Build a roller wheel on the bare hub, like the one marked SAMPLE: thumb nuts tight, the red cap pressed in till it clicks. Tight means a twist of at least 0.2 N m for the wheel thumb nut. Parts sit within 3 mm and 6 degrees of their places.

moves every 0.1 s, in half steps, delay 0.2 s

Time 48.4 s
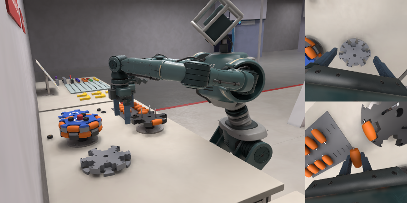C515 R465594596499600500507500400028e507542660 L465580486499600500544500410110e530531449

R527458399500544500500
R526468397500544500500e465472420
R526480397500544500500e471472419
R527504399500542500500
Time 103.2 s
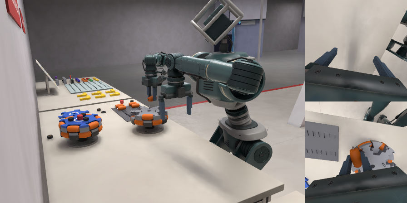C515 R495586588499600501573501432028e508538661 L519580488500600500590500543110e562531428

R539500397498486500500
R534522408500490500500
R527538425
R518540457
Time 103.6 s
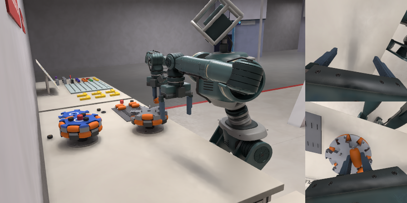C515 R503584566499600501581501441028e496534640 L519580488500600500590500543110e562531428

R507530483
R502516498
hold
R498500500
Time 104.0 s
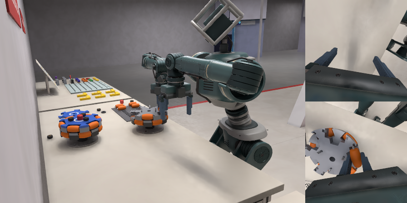C515 R507591555499600501582501443028e492537628 L519580488500600500590500543110e562531428

hold
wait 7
R500508500
R498518500e500502500
R498524500
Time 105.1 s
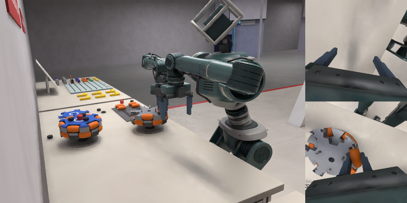C515 R507592555499600501582501443028e492538628 L519580488500600500590500543110e562531427

R500524500
R502520500
R500516500
hold
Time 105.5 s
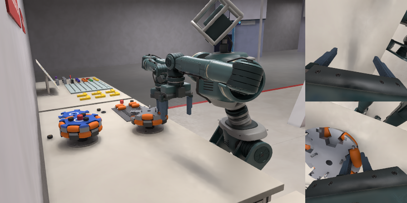C515 R506597555499600501582501443028e492539628 L519580488500600500590500543110e562531428

hold
hold
R500500500500500500514
R500500500500500500509
hold
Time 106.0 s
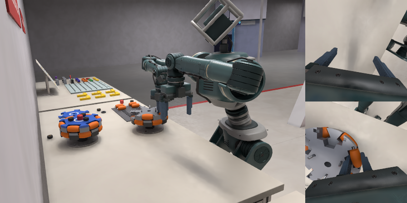C515 R506598555499600501582501443028e491540628 L519580488500600500590500543110e562531428

hold
R500492500
R500476500
R493456507500502500505
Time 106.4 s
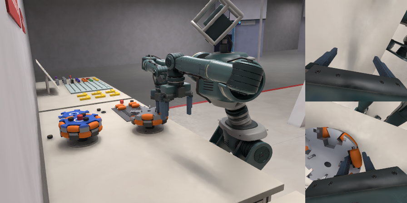C515 R506598555499600501582501443037e491540628 L519580488500600500590500543110e562531427

R485442523
R473444545500504500500
R456462570500508500500
R443480588500512500500
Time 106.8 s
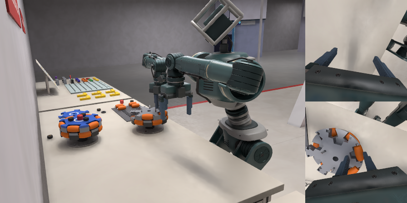C515 R504588558499600501581501442042e493536631 L519580488500600500590500543110e562531428

R440492594500514500500e543506594
R440502594500516500500e546510586
R440508592500516500500e546514574
R440514592500516500500e547518568
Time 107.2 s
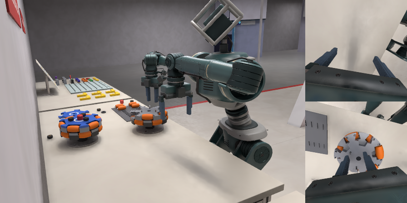C515 R493584577499600500576501435042e500536649 L519580488500600500590500543110e562531427

R440516594500516500500e545516556
R442518594500516500500
R442520592502516500500
R442522592502516500500
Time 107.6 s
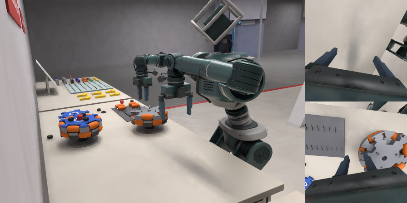C515 R480587597500600499567500426042e510539663 L519580488500600500590500543110e562531427

R442522592500516502500
R440524592500516502500
R441526590500516500500
R441528590502516500500
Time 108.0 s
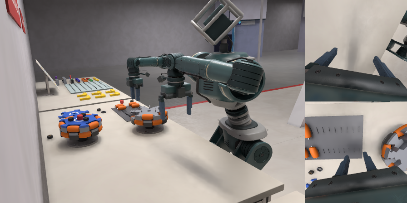C515 R468592617500600499558500419042e518543671 L519580488500600500590500543110e562531427

R441530590502516502500e507504505
R441532590500514502500e500502500
R441534590500514502500
R445536586500510502500
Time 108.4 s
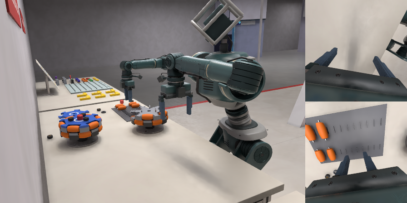C515 R455598636500600500548500413042e520545673 L519580488500600500590500543110e562531427

R446538579502506502500
R457536563
R474528539
R486516516
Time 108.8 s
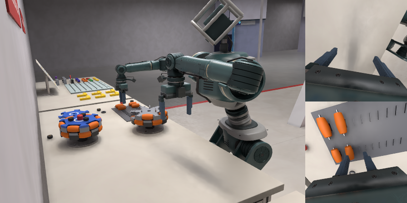C515 R444606654500600500543500410042e518547671 L519580488500600500590500543110e562531427

R494506503
hold
hold
hold
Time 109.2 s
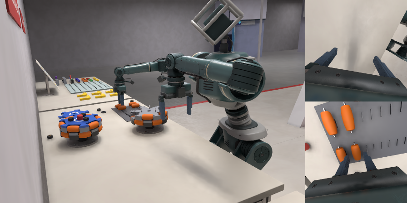C515 R442609658500600500543500410042e516549670 L519580488500600500590500543110e562531427

hold
R502518500
R502536500500502500500
R502542502
R502534500
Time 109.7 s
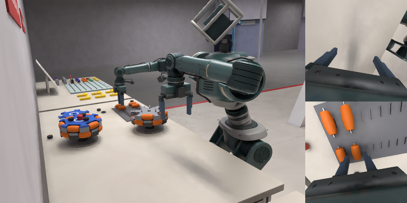C515 R442610657500600500543500410042e516549670 L519580488500600500590500543110e562531427

R500520500
hold
hold
R500500500498500500460
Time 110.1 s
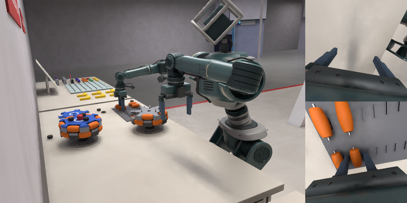C515 R442617658500600500542500409042e515552669 L519580488500600500590500543110e562531427

R500500500498500500460
R500500500500500500460
hold
hold
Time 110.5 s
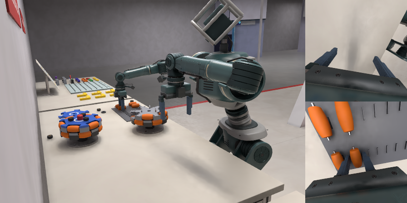C515 R442617658500600500542500409032e515552669 L519580488500600500590500543110e562531427

hold
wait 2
R502482498
R503462491500502500500e501478504
R511444464500514500500e505474505
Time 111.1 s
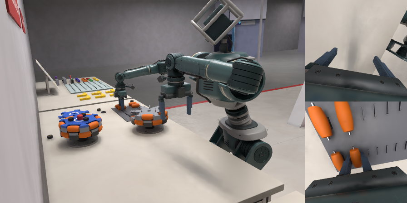C515 R442617658500600500542500409028e515552669 L519580488500600500590500543110e562531427

R518438434500526498500
R525442413500538500500
R527452403500546500500
R529460398500552498500
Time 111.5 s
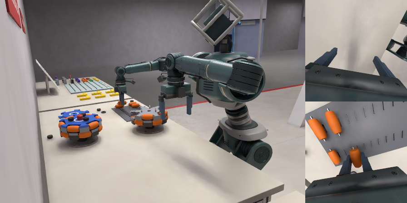C515 R445606648500600500530500405028e516548670 L519580488500600500590500543110e562531428

R528466396498554498500
R530468394498556500500e479486479
R530470394498558500500e471480470
R530474394500560498500
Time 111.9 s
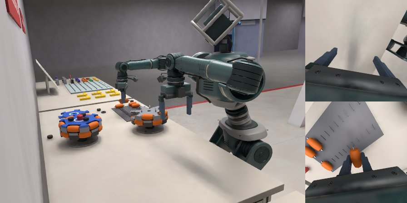C515 R450597626499600500492500400028e514545668 L519580488500600500590500543110e562531428

R530476394500560498500
R530478394498560500500
R530480394498558500500
R530482392500556500500e463480443
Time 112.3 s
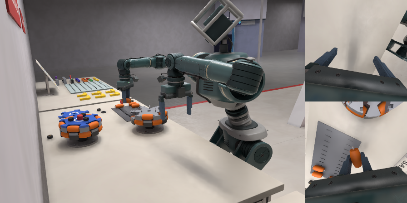C515 R457592604499600500451500413028e508542661 L519580488500600500590500543110e562531428

R530486392500554500500
R532490392500552500500
R530494394498548500500
R529502398498534500500
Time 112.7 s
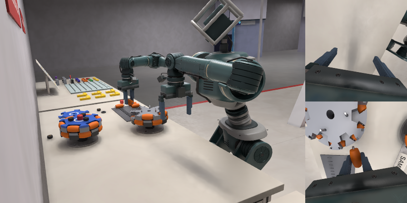C515 R463588581499600501421499439028e499538649 L519580488500600500590500543110e562531428

R526512409498518500500e477494431
R516518437e484502448
R509518468500502500500e492508473
R502512490e496508490
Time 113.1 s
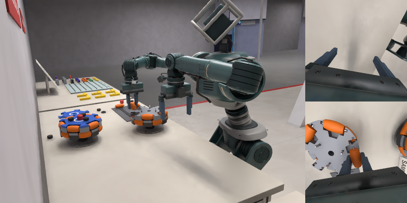C515 R469589560498600500410499457028e493537633 L519580488500600500590500543110e562531428

hold
R500500500
hold
hold
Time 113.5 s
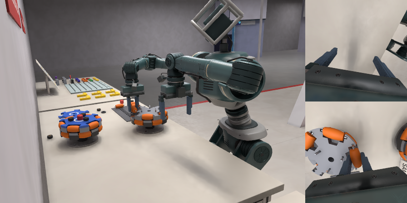C515 R470591558499600500409499458028e492538629 L519580488500600500590500543110e562531427

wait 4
R500508500
R502518502
R502526502
R500526500
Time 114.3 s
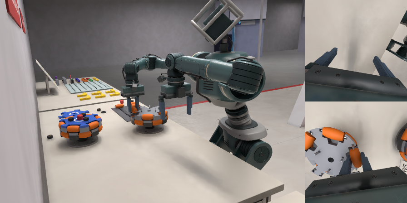C515 R470593558499600500409499458028e492539629 L519580488500600500590500543110e562531427

R500522500
R500516500
hold
hold
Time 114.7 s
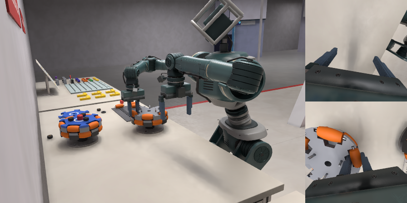C515 R470598558499600501409499458028e492541630 L519580488500600500590500543110e562531427

hold
R500500500500500498514
R500500500500500498509
hold
hold
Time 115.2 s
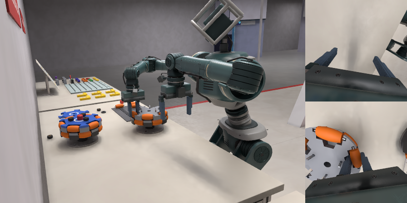C515 R470598558499600500409499458028e492542630 L519580488500600500590500543110e562531427

R500490500
R500474500
R500458510500500502505
R499450531500496502500e510470525
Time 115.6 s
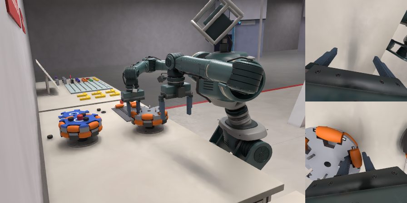C515 R470598558500600500409500457037e492542630 L519580488500600500590500543110e562531427

R497454559500486500500
R495468588500470498500
R494486606500458498500
R493498612500452500500
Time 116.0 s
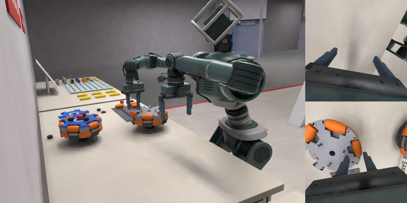C515 R470588564499600500411499454042e494537636 L519580488500600500590500543110e562531427

R495504612502448500500
R495508612502446500500e553508579
R495512612500446500500
R493514612500444500500
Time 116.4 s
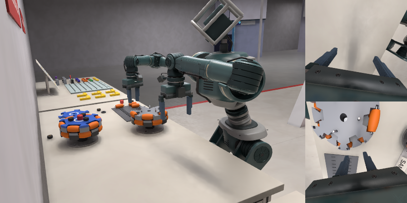C515 R468587588499600500432499427042e503539654 L519580488500600500590500543110e562531427

R493516610502444500500
R495518610502444500500
R495522610500444500500
R493524610500444500500
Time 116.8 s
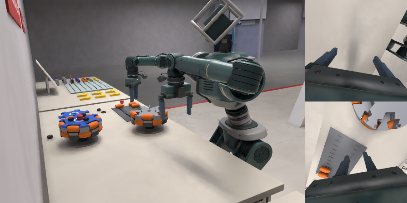C515 R467589612499600500466500406042e515542669 L519580488500600500590500543110e562531427

R493526610500444500500
R495526608502446500500
R495530608502450500500
R495534608500452500500
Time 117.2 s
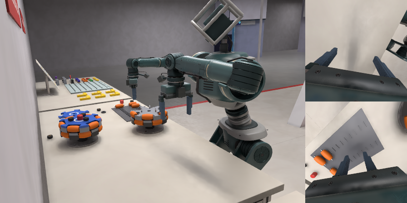C515 R466595635500600499507499400042e528546678 L519580488500600500590500543110e562531427

R494540604500462500500
R494544594500478502500
R497542571502490502500
R498534541
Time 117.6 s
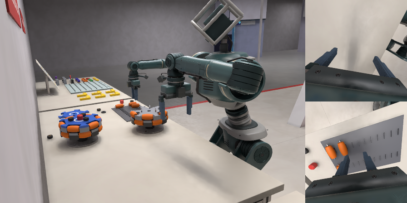C515 R465602658501600499539499408042e536548683 L519580488500600500590500543110e562531427

R499522516
hold
hold
hold
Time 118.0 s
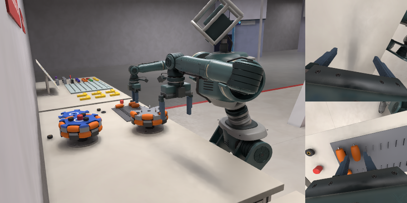C515 R465609668500600500543500410042e538549684 L519580488500600500590500543110e562531427

hold
R500500500
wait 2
R498518500500502500500
R496534499
R498540498500502500500
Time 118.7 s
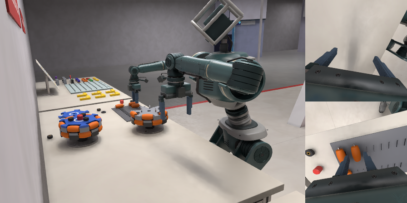C515 R465609668500600500543500410042e538549684 L519580488500600500590500543110e562531427

R498534500e494498499
R500520500
hold
hold
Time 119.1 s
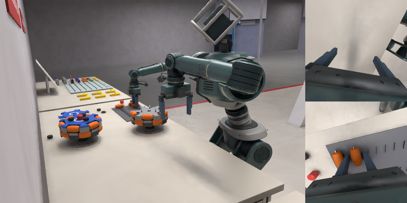C515 R464617668500600500542500409042e537549683 L519580488500600500590500543110e562531427

R500498500500500500460
R500498500500500500460
R500500500500500500460
hold
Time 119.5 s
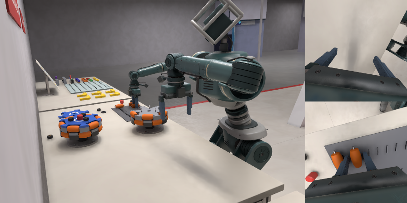C515 R464617668500600500542500409040e537549683 L519580488500600500590500543110e562531427

hold
hold
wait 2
R500484498
R503464491500498500500
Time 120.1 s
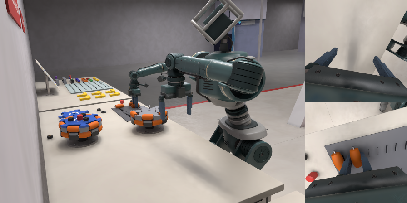C515 R464617668500600500542500409028e537549683 L519580488500600500590500543110e562531427

R515446467498488500500
R531438440500474500500
R540442421500462500500
R545452410500452498500
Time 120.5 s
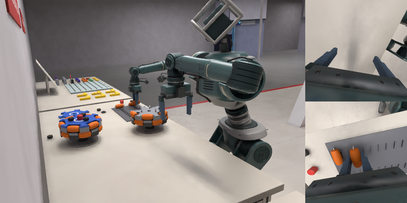C515 R466609664500600500547500412028e538548684 L519580488500600500590500543110e562531427

R546460406500446498500
R546464404500444498500
R547468402498442498500
R549470401498442500500
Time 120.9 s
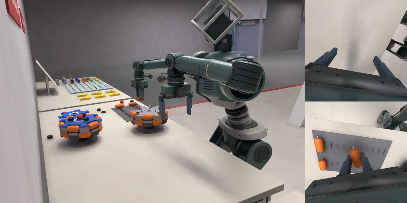C515 R475599645500600501575501434028e540547684 L519580488500600500590500543110e562531427

R549474401500442500500e465488485 Le500500502
R549476401500440498500e454484477
R547478402500440498500e447484472
R549482401500442498500
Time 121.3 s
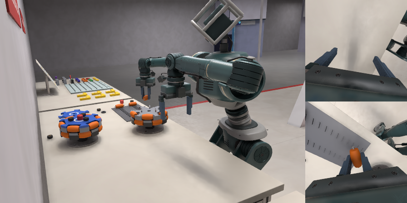C515 R486593624499600501596501471028e535546682 L519580488500600500590500543110e562531428

R549484401500444500500
R549486399498446500500
R549490399498448500500
R549494401500454498500
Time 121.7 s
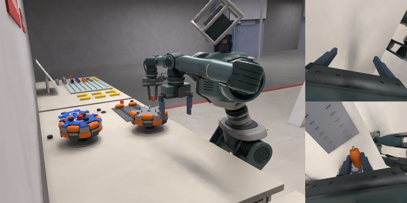C515 R496589603499600501599501513028e522542674 L519580488500600500590500543110e562531428

R546502406500468498500e429484418
R541512415500482498500e439488420
R528518443e461498443
R514520472e482504473
